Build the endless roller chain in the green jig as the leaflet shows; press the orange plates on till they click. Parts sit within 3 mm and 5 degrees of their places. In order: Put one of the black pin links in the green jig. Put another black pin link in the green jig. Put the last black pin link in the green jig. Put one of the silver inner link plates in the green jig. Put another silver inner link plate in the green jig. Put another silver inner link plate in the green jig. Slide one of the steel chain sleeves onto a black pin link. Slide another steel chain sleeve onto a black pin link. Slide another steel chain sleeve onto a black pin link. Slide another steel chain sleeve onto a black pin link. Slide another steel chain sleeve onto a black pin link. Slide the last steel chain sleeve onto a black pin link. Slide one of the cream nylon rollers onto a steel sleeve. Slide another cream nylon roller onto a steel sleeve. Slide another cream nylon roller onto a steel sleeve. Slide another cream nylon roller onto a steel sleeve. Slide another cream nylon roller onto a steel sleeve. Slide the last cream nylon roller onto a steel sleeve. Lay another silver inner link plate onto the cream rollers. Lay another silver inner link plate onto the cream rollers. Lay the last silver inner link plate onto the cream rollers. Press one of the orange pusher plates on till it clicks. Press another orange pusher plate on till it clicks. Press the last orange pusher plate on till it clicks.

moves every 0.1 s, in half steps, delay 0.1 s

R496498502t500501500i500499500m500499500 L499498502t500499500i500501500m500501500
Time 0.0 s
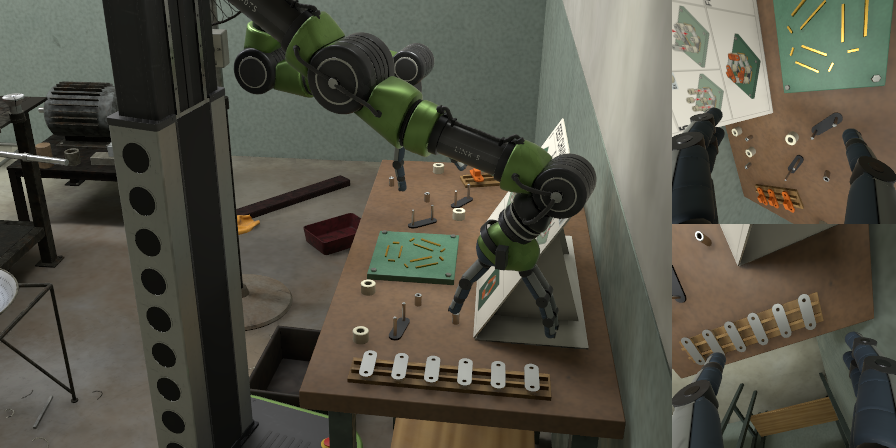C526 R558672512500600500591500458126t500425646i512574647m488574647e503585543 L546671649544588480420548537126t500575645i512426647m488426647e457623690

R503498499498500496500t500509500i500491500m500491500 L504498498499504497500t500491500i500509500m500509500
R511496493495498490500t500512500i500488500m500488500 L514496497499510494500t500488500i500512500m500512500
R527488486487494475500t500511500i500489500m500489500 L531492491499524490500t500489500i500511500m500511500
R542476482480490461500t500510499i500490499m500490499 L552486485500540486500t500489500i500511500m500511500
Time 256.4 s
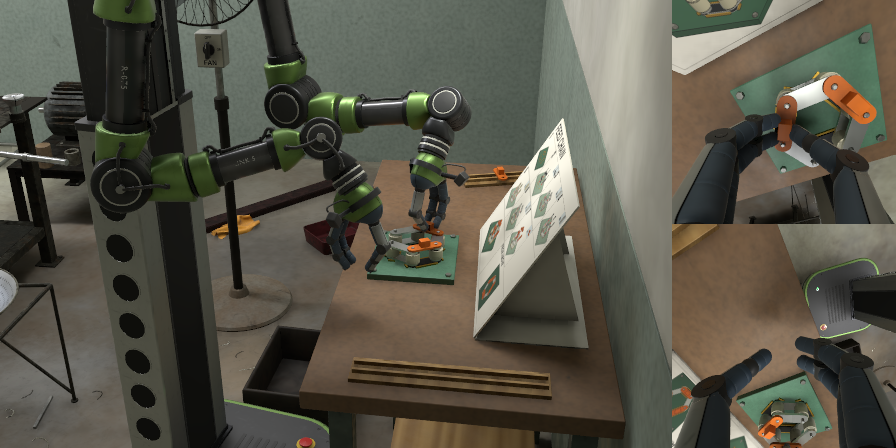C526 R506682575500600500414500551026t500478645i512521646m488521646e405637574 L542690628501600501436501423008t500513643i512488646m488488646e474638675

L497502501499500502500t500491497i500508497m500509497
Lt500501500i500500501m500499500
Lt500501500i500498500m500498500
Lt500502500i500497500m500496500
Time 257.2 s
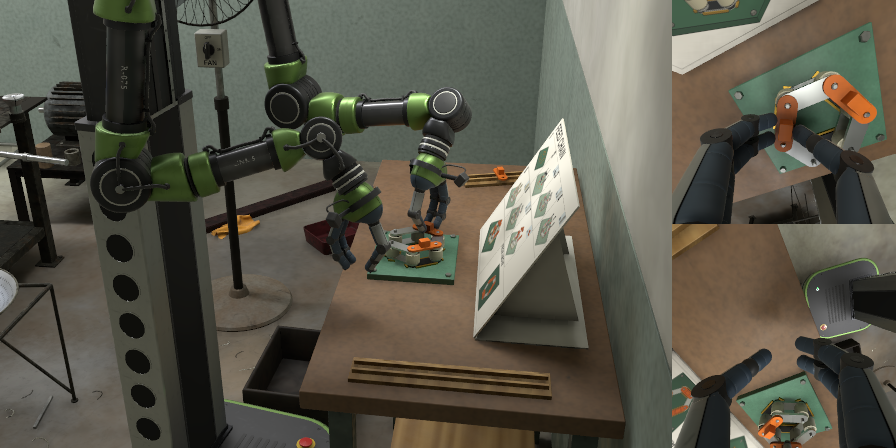C526 R506682575500600500414500551026t500478645i512521646m488521646e405637574 L542690628500600500436500423018t500518644i512484646m488483646e474638675

L497486501t500502501
L499476502i500497500
L507464511500492500500t500502501
L516460527500482500500t500502501
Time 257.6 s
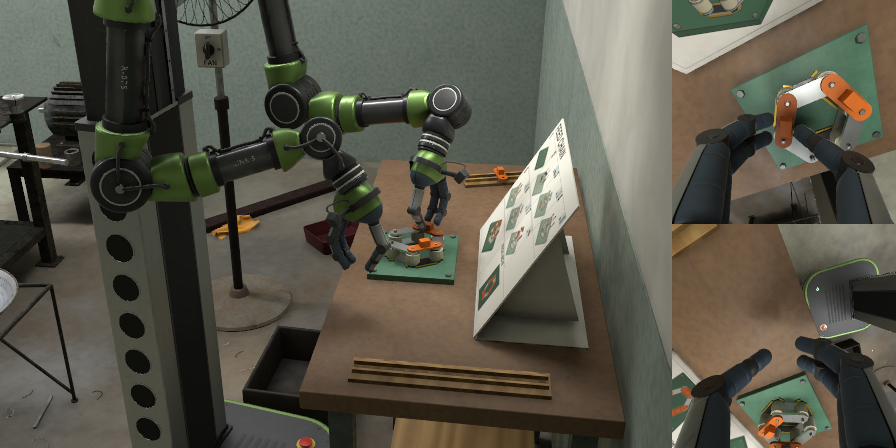C526 R506682575500600500414500551026t500478645i512521646m488521646e405637574 L542687629500600500437500423023t500520645i512480646m488480646e474638675

L531468555500464500500
L546482581500448500500
L558496600500434500500
L564504609500424500500
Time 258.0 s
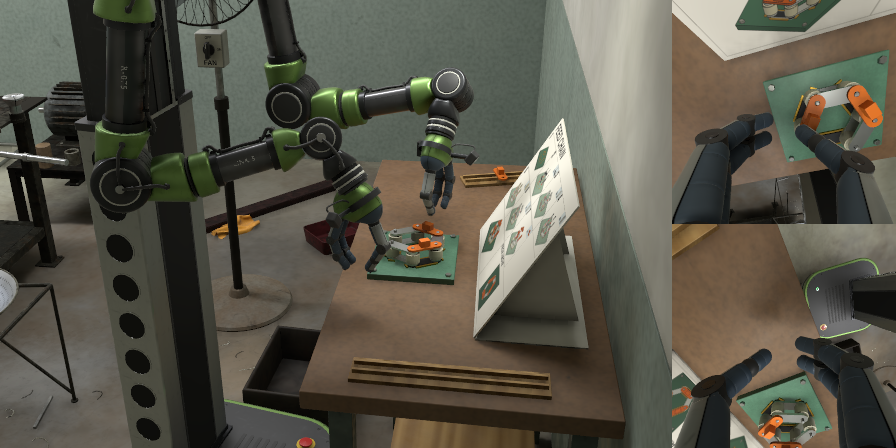C526 R506682575500600500414500551026t500478645i512521646m488521646e405637574 L550683640499600500459500409024t500521645i512480646m488480646e474638677

L565510607501420498500
L563510606501418498500
L561510602501418498500
L559508601501418498500
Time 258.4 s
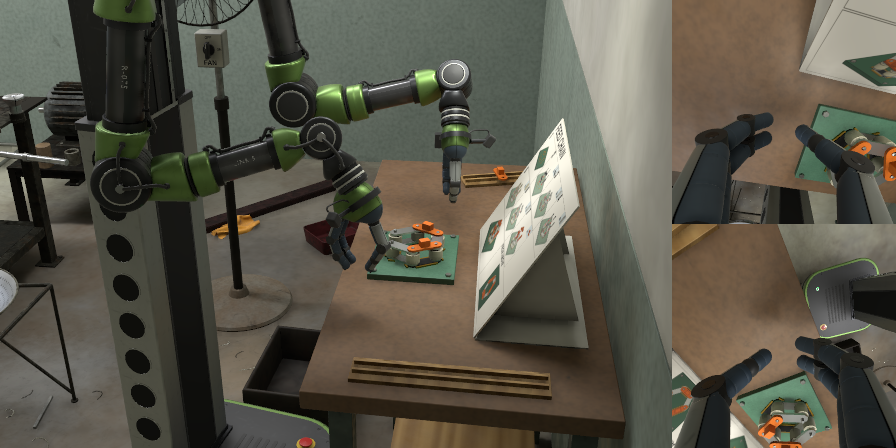C526 R506682575500600500414500551026t500478645i512521646m488521646e405637574 L560685657499600499500499400024t500521646i512480646m488480646e474638678

L559508598501418498500
L559508598501418498500
L559510598503418499500
L560510597503418499500
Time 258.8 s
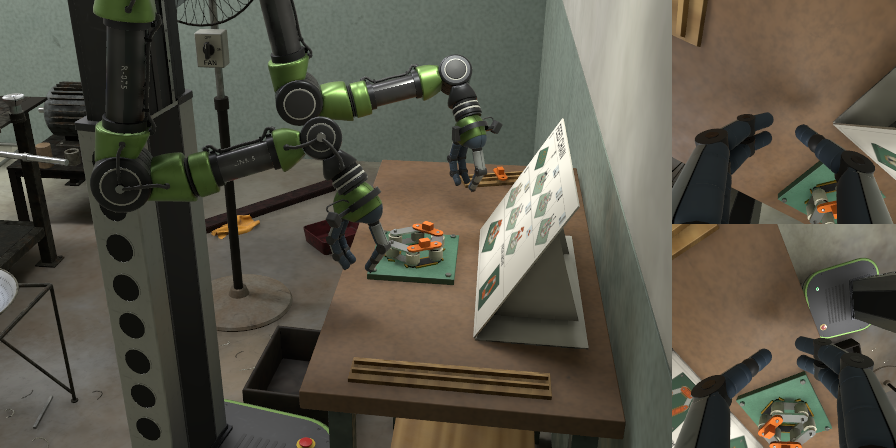C526 R506682575500600500414500551026t500478645i512521646m488521646e405637574 L571686676499600499552499415024t500521646i512480646m488480646e477638681

L560510597503420499500
L560508599501418498500
L563508603501418498500
L563508606501418498500
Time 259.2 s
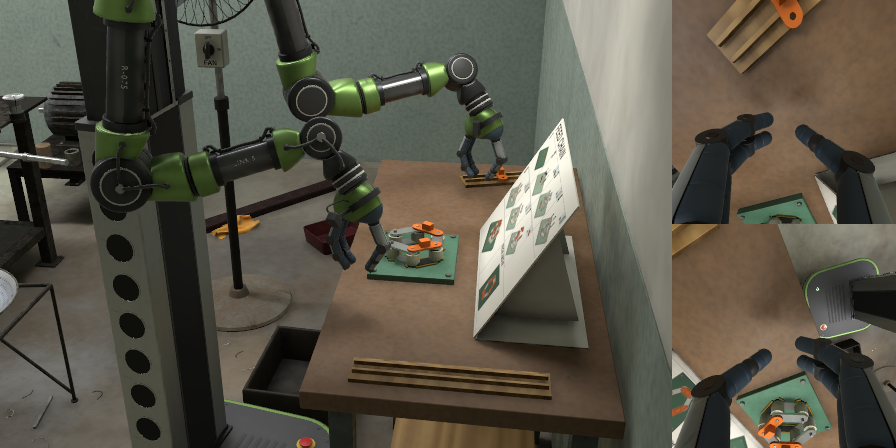C526 R506682575500600500414500551026t500478645i512521646m488521646e405637574 L582688693499600499586500449024t500521646i512480646m488480646e483636684

L563508603503422499500
L560508599503428499500
L553506588503440499500
L544506573503454499500
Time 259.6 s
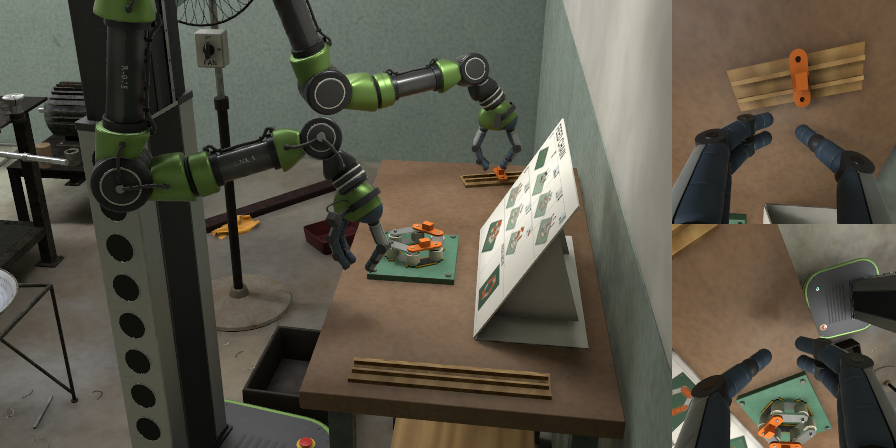C526 R506682576500600500414500551026t500478645i512521646m488521646e405637574 L593690710500600499600500491024t500521646i512480646m488480646e492633688

L530504550503468499500
L518502532503480499500
L509498515501490498500
L501498506501496498500
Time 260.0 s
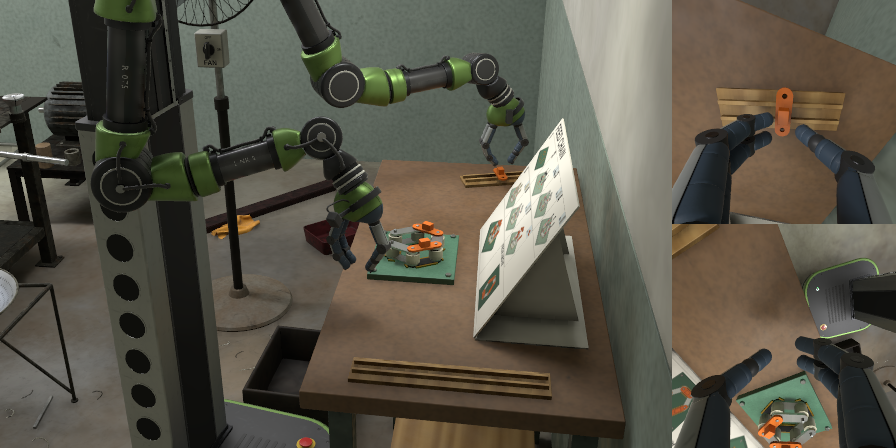C526 R506682576500600500414500551026t500478645i512521646m488521646e405637574 L597691718500600500600500506024t500521646i512480646m488480646e497631690

hold
hold
hold
L496504500
L493512500500502500500
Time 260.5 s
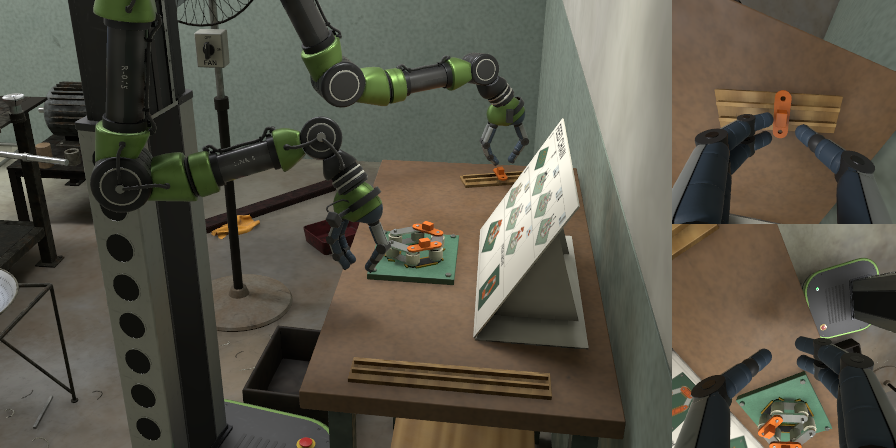C526 R506682576500600500414500551026t500478645i512521646m488521646e405637574 L597691718500600500600500506024t500521646i512480646m488480646e497631690

L492524502
L493530500
L494528501
L496520500t500496500i500504500m500503500
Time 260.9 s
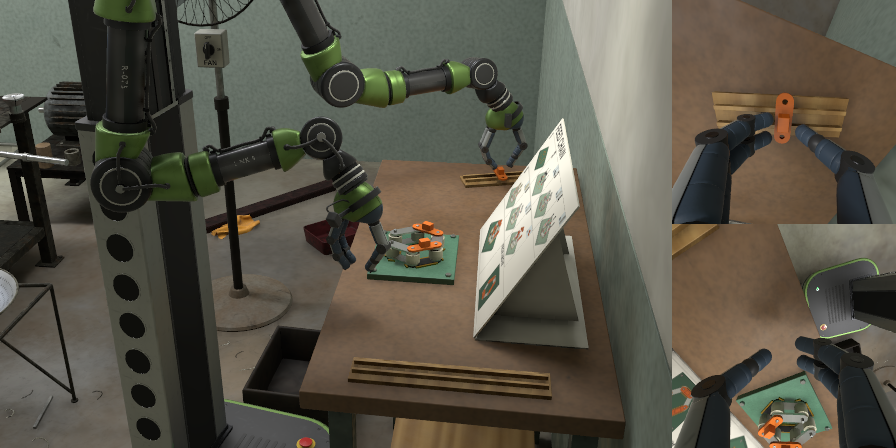C526 R506682576500600500414500551026t500478645i512521646m488521646e405637574 L597695718500600500600500506024t500521646i512480646m488480646e497632690

Lt500495500m500504500
Lt500495500i500504500
Lt500495500i500505500m500504500
L498498499500498500500t500495500m500504500
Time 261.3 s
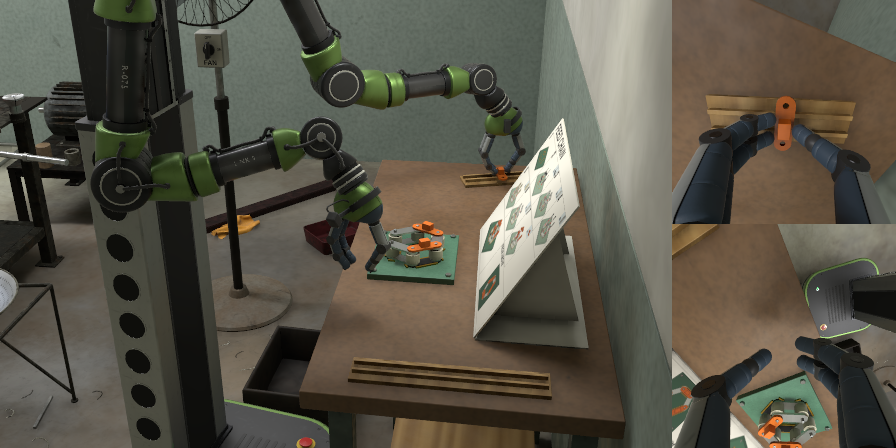C526 R506682576500600500414500551026t500478645i512521646m488521646e405637574 L597697718500600500600500506016t500517646i512483646m488483646e497632690

Lt500495500i500505500m500504500
Lt500500499i500499500m500504500
Lt500497498i500502499m500501499
Lt500493497i500505498m500503498
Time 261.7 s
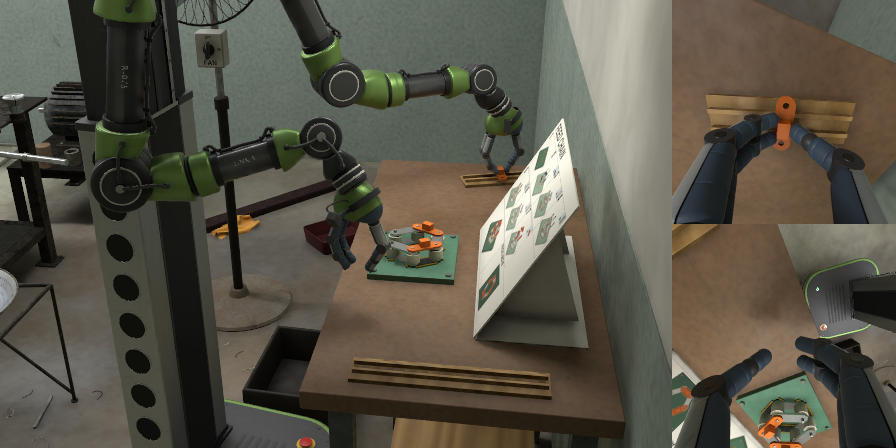C526 R506682576500600500414500551026t500478645i512521646m488521646e405637574 L597697718500600500600500506012t500515646i512486647m488486647e497631690

hold
Lm500504499
hold
L498496499
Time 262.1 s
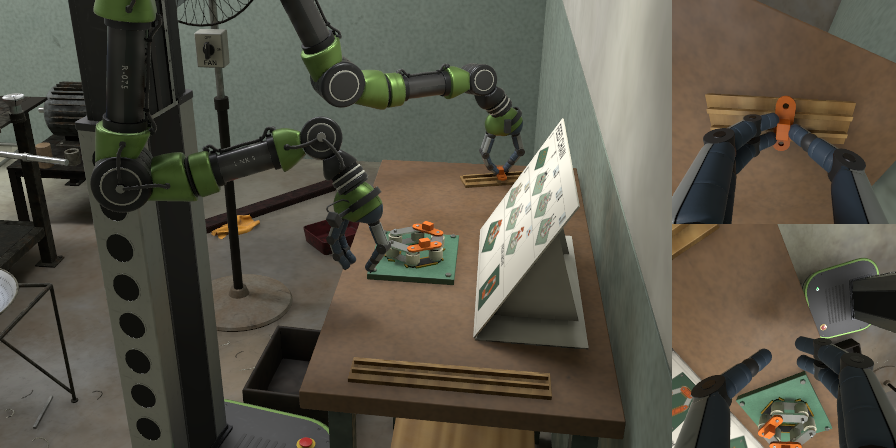C526 R506682576500600500414500551026t500478645i512521646m488521646e405637574 L597697718500600500600500506010t500513645i512486646m488486646e497631690

L498484499
L497472498500504500500
L489456491500524500500
L482446479500550500500
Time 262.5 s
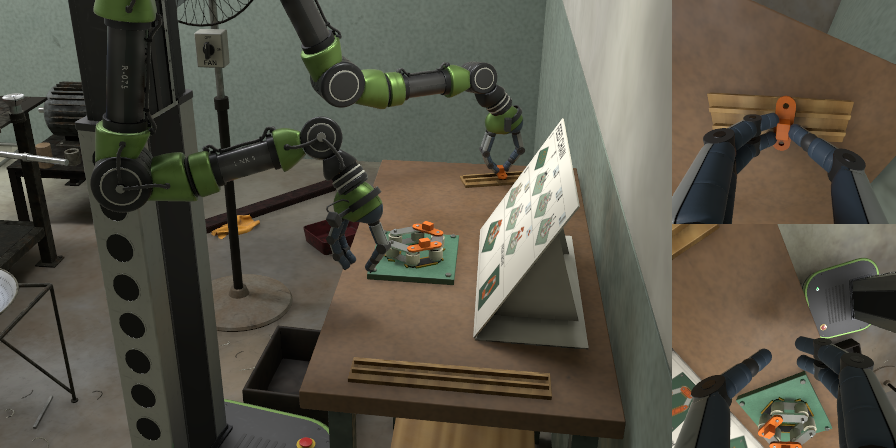C526 R506682576500600500414500551026t500478645i512521646m488521646e405637574 L597695718500600500600500505010t500513645i512486647m488486646e497632690

L468448461500578500500
L459458446501600498500
L450474433499612497500
L446486428499616497500
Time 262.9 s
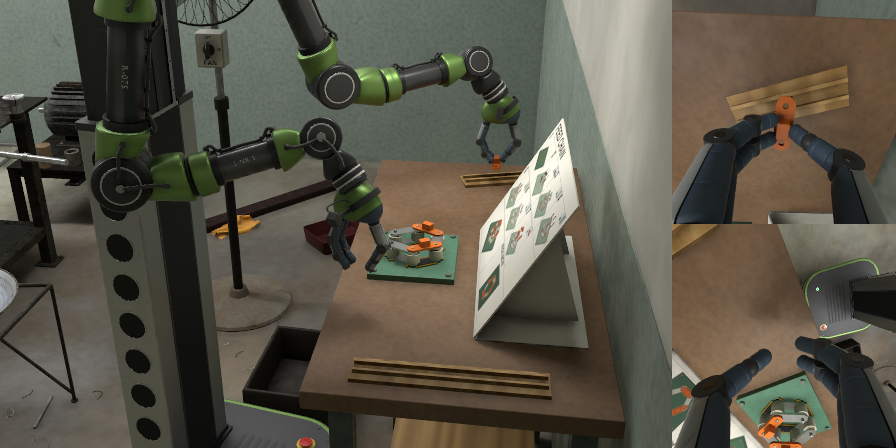C526 R506682576500600500414500551026t500478645i512521646m488521646e405637574 L591687711500600501592500460010t500513645i512486647m488486646e493633690

R498500499 L442492423500616496500
L440492422505616489500
L435494419510612476500
L435494419516608460500
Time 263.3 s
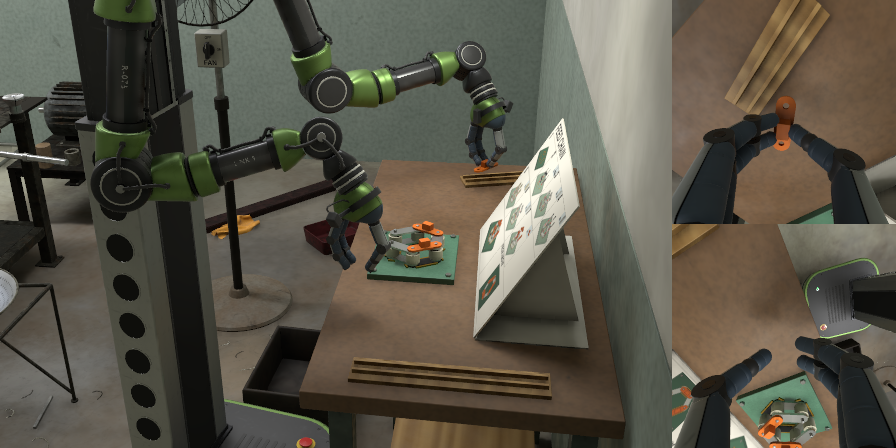C526 R506682576500600500414500551026t500478645i512521646m488521646e405637574 L582685699505600502546499411010t500513645i512486647m488486646e487635687

L436496425521602452500
L443496433526600448500
L450496440531600454500
L454496445537602460500
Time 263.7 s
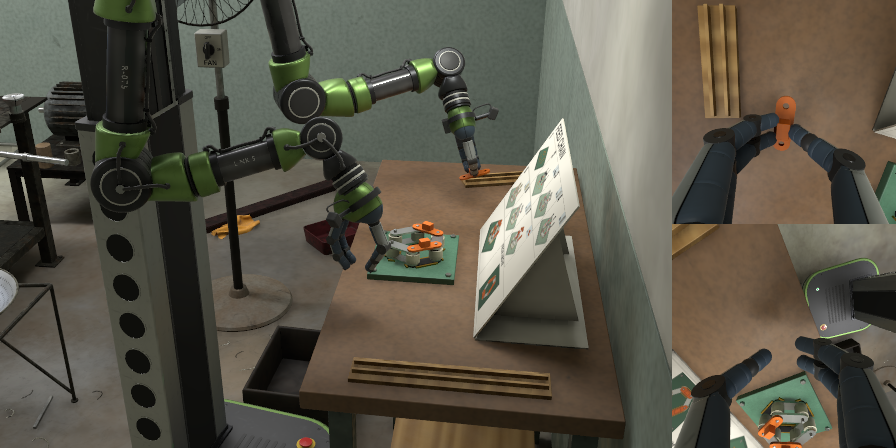C526 R506682575500600500414500551026t500478645i512521646m488521646e405637574 L573685688531595503494505400010t500513645i512486647m488486646e474638682

L460496451544604468500
L463498453548604476500
L464496456551602483500
L464496456555602487500
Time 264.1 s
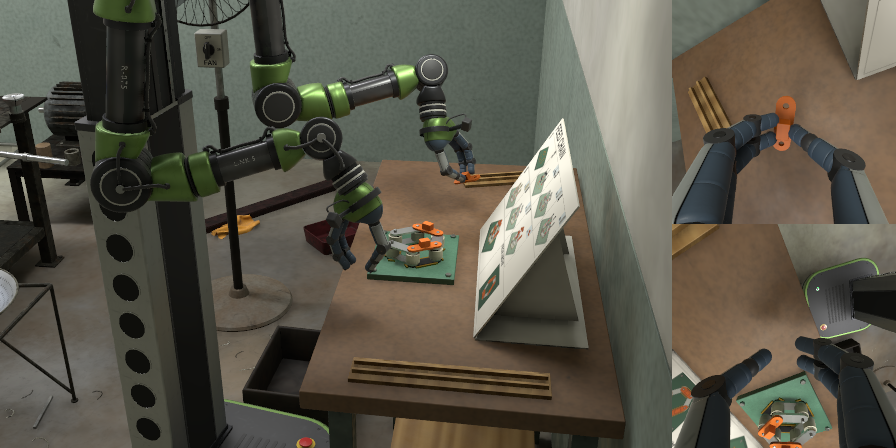C526 R506682575500600500414500551026t500478645i512521646m488521646e405637574 L566684678552585499437538432010t500513645i512486647m488486646e462639679

L466494457556600490500
L466496457557600491500
L467496458557600491500
L467496458558600494500
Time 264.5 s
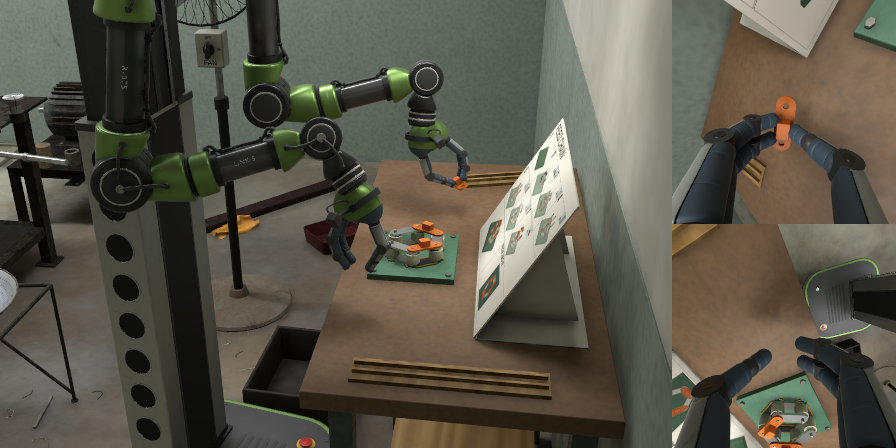C526 R506682575500600500414500551026t500478645i512521646m488521646e405637574 L561684670556583495417556494010t500513645i512486647m488486646e458639680

L466496460558600494500
L466496460558600494500t500495499i500506498m500505498
L466496460558602494500
L467496458557602496500
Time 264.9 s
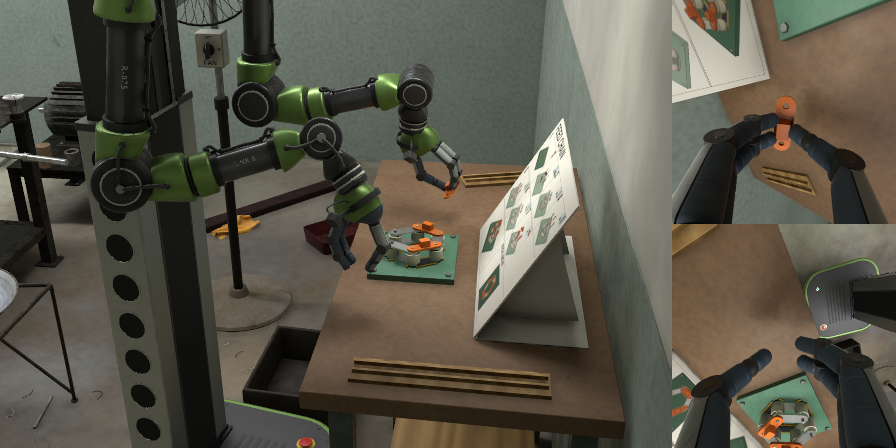C526 R506682575500600500414500551026t500478645i512521646m488521646e405637574 L556683664555583491431551551010t500513645i512486647m488486646e454638681

L467494458557602500500
L467494458554602504500
L467494455550604510500
L466494453548604518500
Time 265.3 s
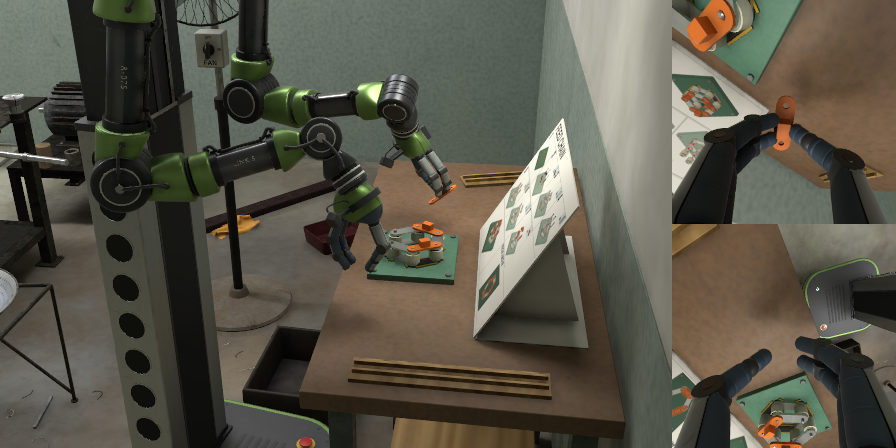C526 R506682575500600500414500551026t500478645i512521646m488521646e405637574 L550683656547587487485522596010t500513646i512487646m488486646e450637687

L465494447546602529500
L461494442543600537500
L454494434540600542500
L448492425534602543500
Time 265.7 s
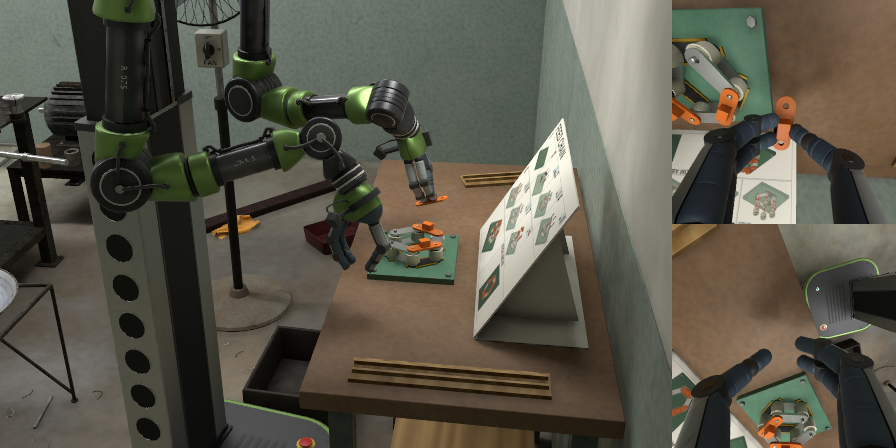C526 R506682575500600500414500551026t500478645i512521646m488521646e405637574 L543682646523597490542499591010t500513646i512487646m488486646e454638686

L442492416526606533500
L437492416518610523500
L437496420510612511500
L441500428504610505500
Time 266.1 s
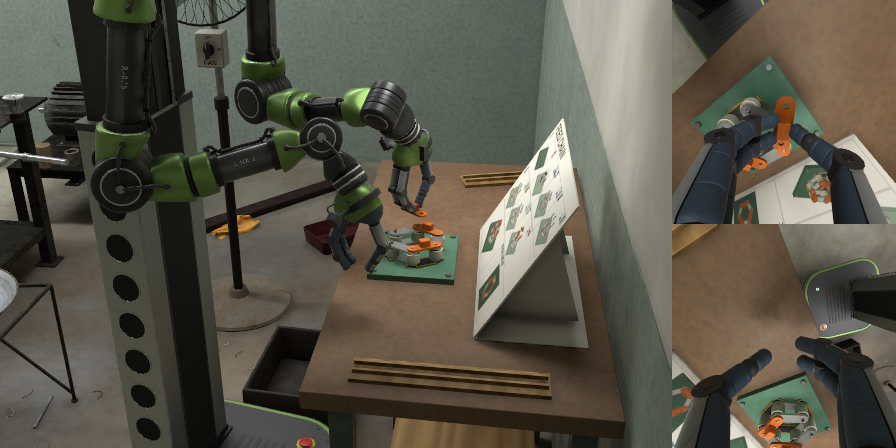C526 R506682575500600500414500551026t500478645i512521646m488521646e405637574 L533681632501600500588499547010t500513646i512487646m488486646e457638686

L452510441499598502500
L462522455497580501500
L477526473497554501500
L489524488497534501500
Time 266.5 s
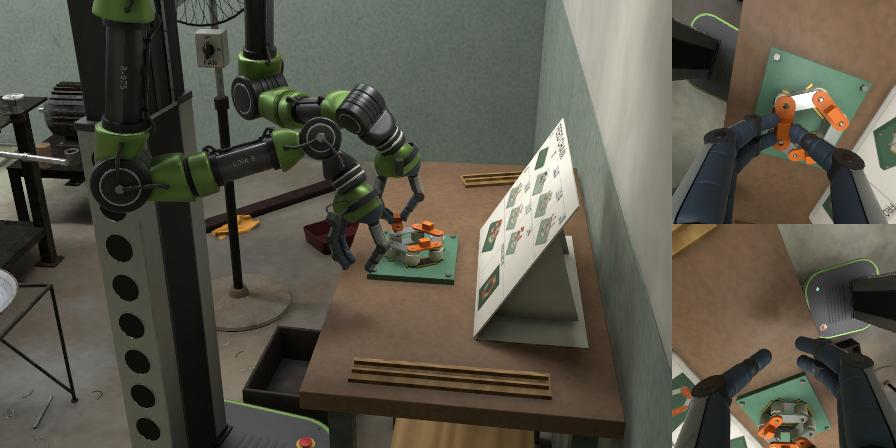C526 R506682575500600500414500551026t500478645i512521646m488521646e405637574 L525683622500600501600500493010t500513646i512487646m488486646e454638691

L497516498
hold
hold
hold
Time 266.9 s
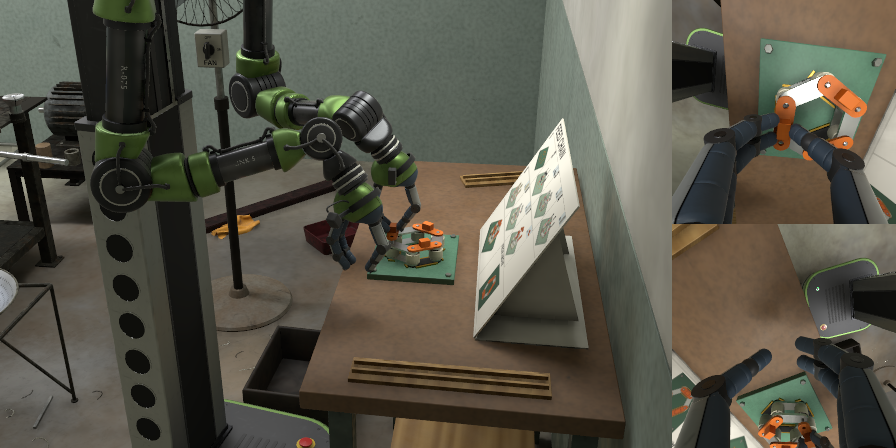C526 R506682575500600500414500551026t500478645i512521646m488521646e405637574 L525686621500600500599500483010t500513646i512487646m488486646e453637691

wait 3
L499498502
hold
hold
L499500502
L499502502
L499506502
L499508502501500498500
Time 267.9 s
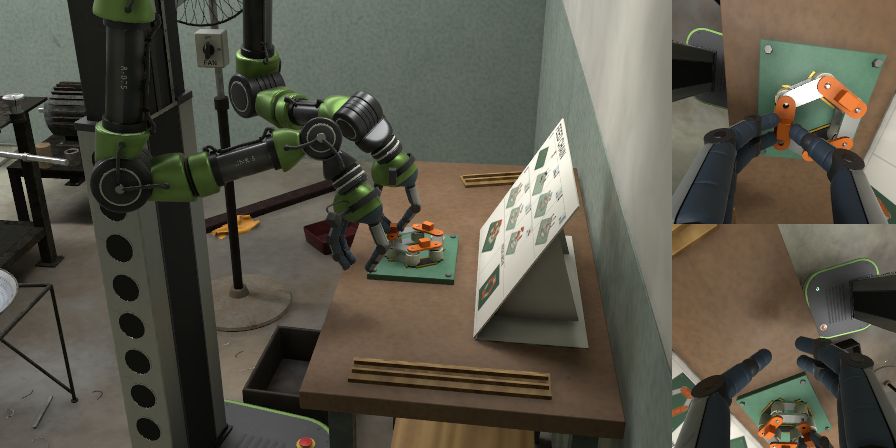C526 R506682575500600500414500551026t500478645i512521646m488521646e405637574 L525687622500600500599500483010t500513646i512487646m488486646e453637691

L499510502
L497512501
L498510499
hold
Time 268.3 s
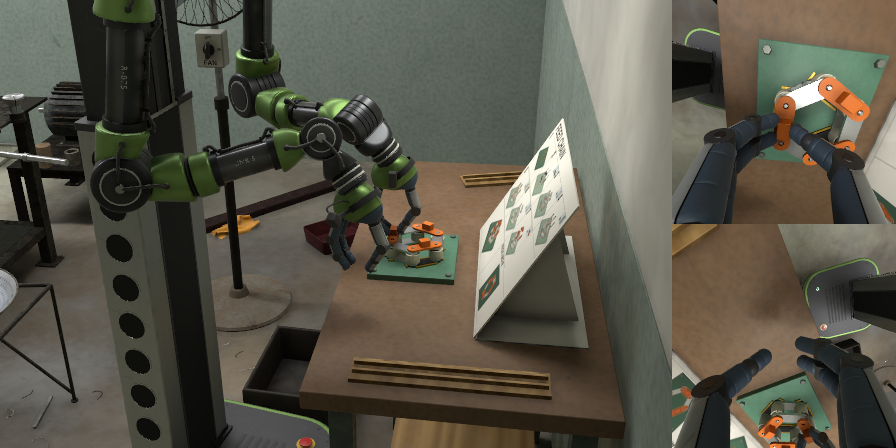C526 R506682575500600500414500551026t500478645i512521646m488521646e405637574 L525688622500600500599500483010t500513646i512487646m488486646e453637692

hold
hold
L499504502t500489495i500509496m500508497
L499508502t500481490i500515493m500514494
L499512502t500479489i500518492m500517493
